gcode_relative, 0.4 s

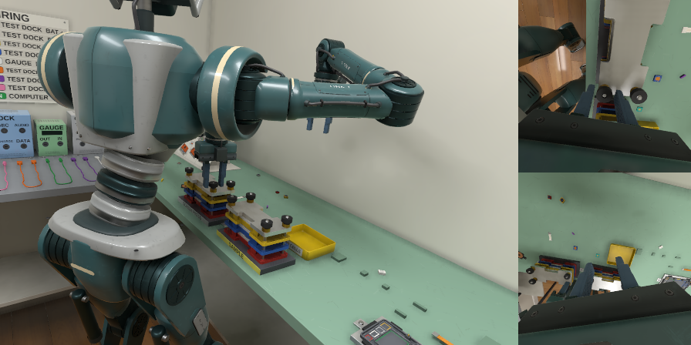R 401 -308 1132, 0 1 -100, -11 -99 -1, 40. L 251 -62 945, 0 0 -100, 79 -61 0, 36. Base. Camera -552 -512 1269, 89 35 -29, 39 -91 11

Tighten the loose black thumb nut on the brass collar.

T2 G91 G1 X-0.3 Y-0.2 Z0.3 A0.0 B0.0 C45.1 S36.0
